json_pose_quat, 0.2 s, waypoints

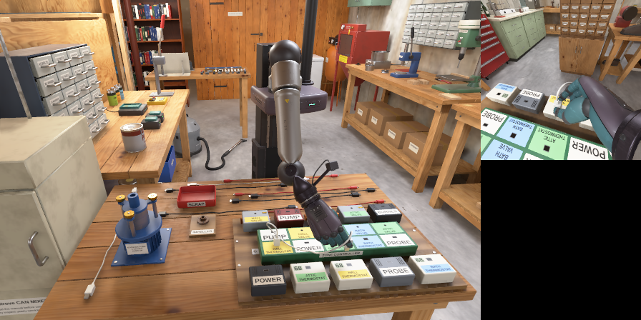R 723 -75 125, 13 59 -80, 98 -20 2, 2, tips 15 35 124, 17 59 125, 7 45 63, -10 43 56, -22 42 50. Base. Camera 1221 -490 670, -87 21 -45, 25 97 -1
{"arm": {"position": [0.723, -0.075, 0.125], "rotation": [0.196, -0.732, -0.601, -0.252], "gripper": 0.002, "thumb": [0.015, 0.035, 0.124], "index": [0.017, 0.059, 0.125], "middle": [0.007, 0.045, 0.063], "ring": [-0.010, 0.043, 0.056], "little": [-0.022, 0.042, 0.050]}, "base": [0.000, 0.000, 0.000]}

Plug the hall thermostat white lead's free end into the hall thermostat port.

{"arm": {"position": [0.740, -0.071, 0.103], "rotation": [0.203, -0.715, -0.610, -0.275], "gripper": 0.000, "thumb": [0.017, 0.051, 0.119], "index": [0.019, 0.042, 0.119]}}
